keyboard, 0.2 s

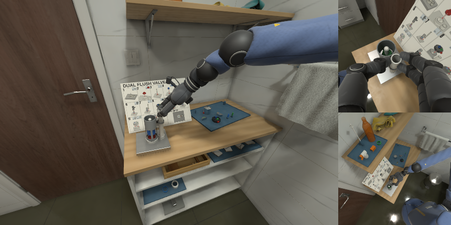R -36 269 460, -63 75 22, 29 -4 96, 13, tips 0 -18 175, 15 19 177, -15 17 177. Base. Head 16 31. Camera 460, 0 51 86, 100 0 0

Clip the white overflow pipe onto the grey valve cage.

> f5 x13
